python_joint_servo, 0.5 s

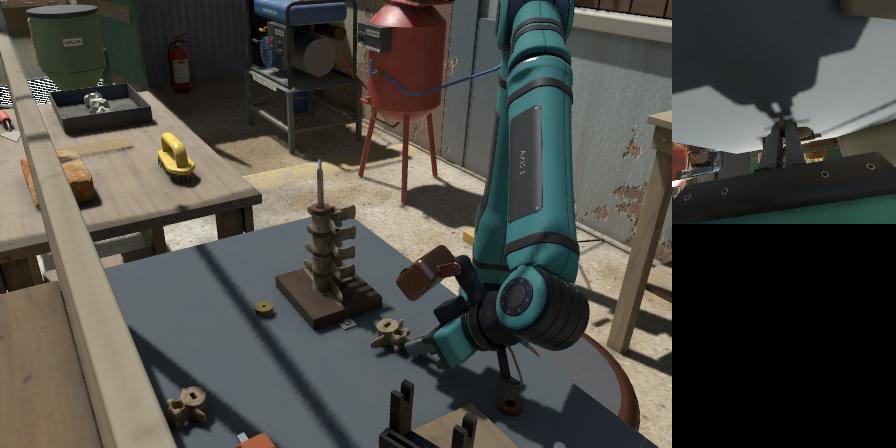R joints -55 -4 128 -40 88 134, 408 245 22, 31 -69 -65, 91 41 0, 6. Camera 794 828 579, -36 -81 -46, -91 40 0
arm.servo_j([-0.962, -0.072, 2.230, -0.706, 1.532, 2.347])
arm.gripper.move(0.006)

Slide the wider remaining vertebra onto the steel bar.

arm.servo_j([-0.970, -0.258, 2.198, -0.812, 1.520, 2.025])
arm.gripper.move(0.000)
